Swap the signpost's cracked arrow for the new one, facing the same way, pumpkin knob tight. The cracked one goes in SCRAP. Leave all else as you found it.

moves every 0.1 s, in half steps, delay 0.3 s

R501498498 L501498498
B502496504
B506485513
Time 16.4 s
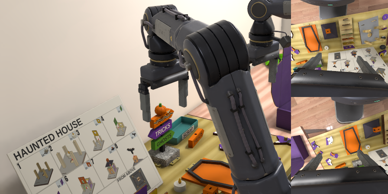C523 R574629569500600500423500436110e643562531 L505622517500600500423500436110e526561442

B512471525
B517459536
B521450544
B523446548
B523446548
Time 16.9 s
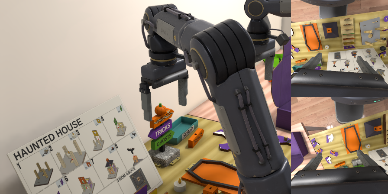C523 R573628575500600500427500432110e643562539 L506622520500600500427500432110e529561445

B521452543
R500498494 B517461535
B511473524
B504488510
hold
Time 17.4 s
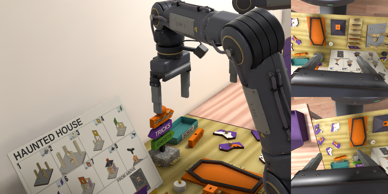C523 R567629596500600500439500421110e642562571 L509622531500600500439500421110e545561460

hold
hold
hold
hold
hold
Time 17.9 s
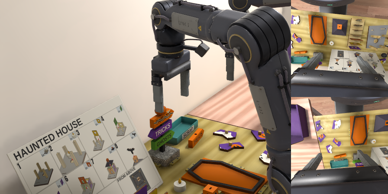C523 R565629598500600500441500419110e641562579 L510622532500600500441500419110e549561464

hold
R496500501497506500460 L501500507500514500460
R488504504494512499460 L499502518500530500460
R479508509489522499460 L497506531500552500460
R473510511483530498460 L496508542500570500500
R466512515479536496460 L496510552500584500500
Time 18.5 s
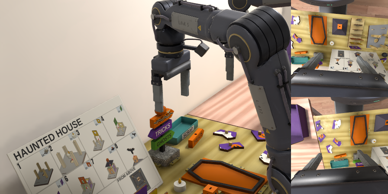C523 R565629599500600499440499420110e640562580 L510622533500600500438500421110e548561465

R463512515479538496460 L494510553501588502460
R463512515479538496472 L494510553503590500473
R463512515480538498500 L494508553500592500500
R461512516480538498500 L496510552500590500500
R460512517480540498500 L496510555501592502500
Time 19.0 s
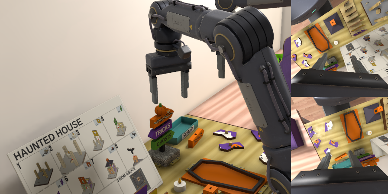C523 R558631602501599486423492437055e630564586 L509624543500600499406500465075e543563474

R460512514479540496500 L494510553501590502500
R460512514479540496500 L496510555500590500500
R460512517480538498500 L496510552500588500500
R460510517480538498500 L496510552502590499500
R460510517480538498500 L496508552502590499500
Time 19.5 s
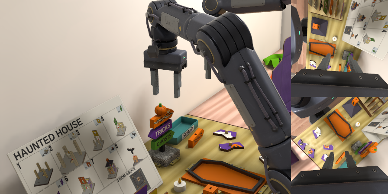C523 R546635607495594466404485474034e619569592 L507627559500600500415500553055e535568486

R457510517480538498500 L494510553501590502500
R457510517480540498500 L494510553501592502500
R458510518479540496500 L494510553500590500500
R458510518479538496500 L496510552500590500500
R458510518480538498500 L496510549500590500500
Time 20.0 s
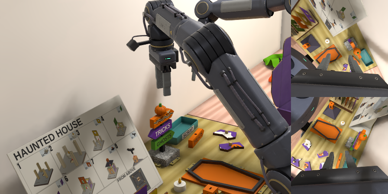C523 R535639612483587453402487511034e611576599 L505630574500600500481500598055e529577499

R460510517480538498500 L497510541503588500500
R464508516483534498500 L497514531503578500500
R472506510487526500500 L498530523500548500500
R481502505492516499500 L498546520500518500500
R491502502494508499500 L499548511
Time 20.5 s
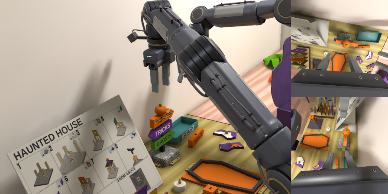C523 R524642618468578446412496547034e605582603 L503633588500600500558500581055e527588514

L500538500
L502522496
hold
hold
hold
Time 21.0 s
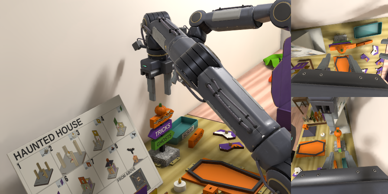C523 R519643620461574445419501559034e604585605 L503643592500600500574500567055e526593518

hold
hold
R501496494 L501498494
R502496493
L502496496
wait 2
L500510500500510500500
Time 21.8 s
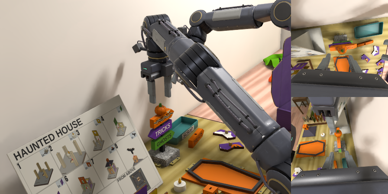C523 R519643619461574445419500559034e604584605 L503644592500600500574500567055e525592517

L500522503500518500500
L499532506500522500500
L501534507500524500500
L501532507500526500500
L501532507501526502500
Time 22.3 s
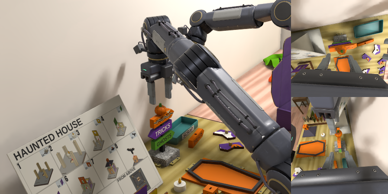C523 R519643619461574445419500558034e604584605 L503646592500600500578500562055e525593517

L499530506501524502500
L500524503500520500500
L501516502500512500500
hold
hold
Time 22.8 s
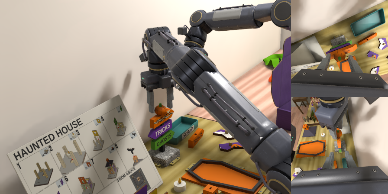C523 R519643619461574445419500558034e604584605 L503655595500600500590500543055e524597519

hold
L500498497500500500473
hold
hold
hold
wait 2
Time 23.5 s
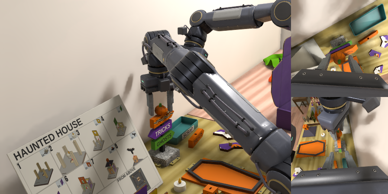C523 R519643619461574445419500558034e604584605 L503657596500600500592500538055e523598520

hold
hold
L502498499502476499500
L502498499502434499500
L502498499500402500500
L502498499500392500500
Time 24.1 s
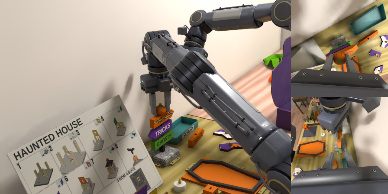C523 R519643619461574445419500558034e604584605 L502657596500600499592501538036e523598520

L500498497500390500500
L500498497501388502500
L500498497501390502500
L502498496500390500500
L503498497500390500500
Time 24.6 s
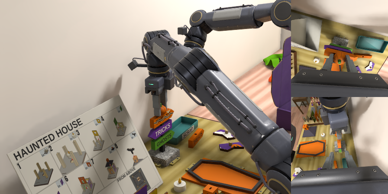C523 R519643619461574445419500558034e604584605 L502657596500600499545500589036e526597521

L503498497500388500500
L502498499500390500500e507502505
L502498499500392500500
L500498497500388500500
L502498496500388500500
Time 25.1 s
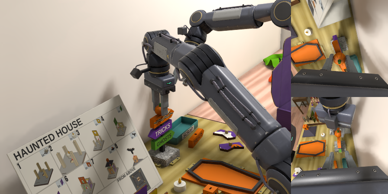C523 R519643619461574445419500558034e604584605 L503657596500600500440500580036e529594522

L502498496500390500500
L500498497500390500500
L503498497500390500500
L503498497500388500500
L502498499500388500500
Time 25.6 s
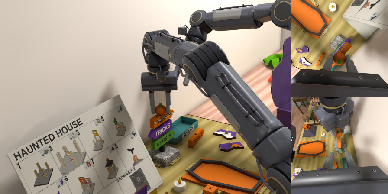C523 R519643619461574445419500558034e604584605 L503657596500600500400500493036e531593522

L502498499500390500500
L500498497500390500500
L500498497500388500500
L500498497500392500500
L500498497500392500500
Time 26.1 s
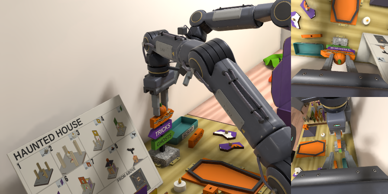C523 R519643619461574445419500558034e604584605 L503657596500600500444500417036e535592524

L502498499498388501500
L502498499498386501500
L502498496500390500500
L502498496500388500500
L500498497500390500500
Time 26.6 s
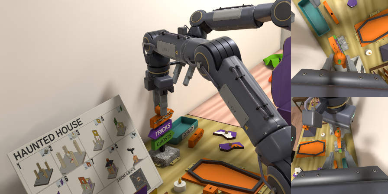C523 R519643619461574445419500558034e604584605 L503657596500600500549500413036e539591526

L500498497500388500500
L500498497500408500500
L500498497500438500500
L500498497500458500500
L500498497500468500500
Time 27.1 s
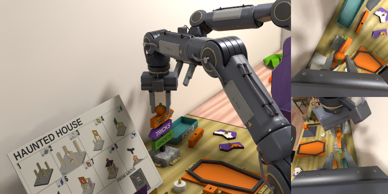C523 R519643619461574445419500558034e604584605 L503657596500600500600500495036e543591528

L500498497500470500500
L500498497500470500500e516508513
L501500494500468500500e539516533
L500498497500476500500e545522533
L500498497500488500500
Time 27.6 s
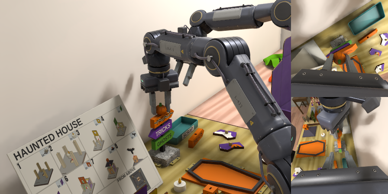C523 R519643619461574445419500558034e604584605 L503657596500600500594500534036e545591529

hold
hold
R500498497
L500498497501500502514
hold
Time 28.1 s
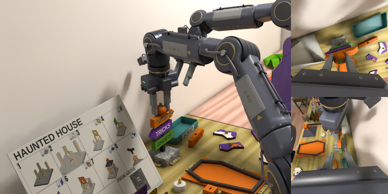C523 R519643619461574445419500558034e604584605 L503657596500600500585500552036e552593534

L500498497500500500500
L500498497
L500498497500524500500
L500498497500568500500
L502498496500598500500
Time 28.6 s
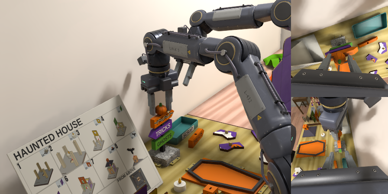C523 R519643619461574445419500558034e604584605 L503657596500600500585500552050e552593534

L502498496500608500500
L500498497500610500500
L500500497500612500500
L500498497502612499500
L502498496502612499500
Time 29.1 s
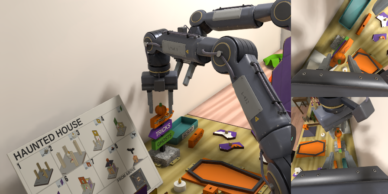C523 R519643619461574445419500558034e604584605 L503657596500600500599500484050e550592533

L499498496500610500500
L500500497500608500500
L500498497500608500500
L500498497500610500500e489504496
L502498496500614500500
